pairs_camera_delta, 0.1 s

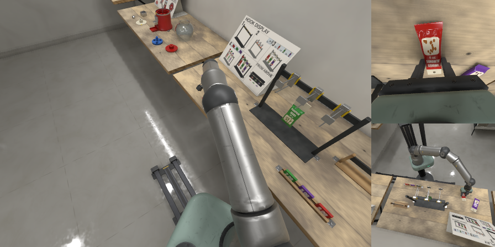R 175 -187 947, 26 35 90, -64 -64 43, 43. Base. Camera 694, 0 -56 -83

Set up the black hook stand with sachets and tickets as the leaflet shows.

position x=+1 y=-10 z=-17 rotation rx=+0.8 ry=-0.2 rz=+0.1 grip=-2
